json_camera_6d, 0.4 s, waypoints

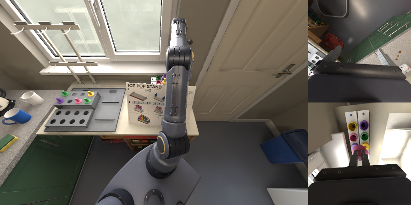R 134 -285 740, 0 61 79, 0 79 -61, 11. L -591 331 208, 0 61 79, -71 56 -43, 110. Base. Head -45 53. Camera 689, 0 -61 -80
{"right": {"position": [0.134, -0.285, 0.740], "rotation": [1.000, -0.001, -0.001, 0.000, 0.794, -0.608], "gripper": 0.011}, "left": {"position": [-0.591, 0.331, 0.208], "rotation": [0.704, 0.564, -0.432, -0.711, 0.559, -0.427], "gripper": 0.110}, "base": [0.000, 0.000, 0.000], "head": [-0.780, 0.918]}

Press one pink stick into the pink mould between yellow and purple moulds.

{"right": {"position": [0.132, -0.285, 0.740], "rotation": [1.000, -0.003, -0.003, 0.001, 0.795, -0.607], "gripper": 0.000}, "left": {"position": [-0.593, 0.332, 0.209], "rotation": [0.703, 0.564, -0.433, -0.711, 0.560, -0.426], "gripper": 0.110}, "base": [-0.032, -0.033, 0.000], "head": [-0.762, 0.914]}
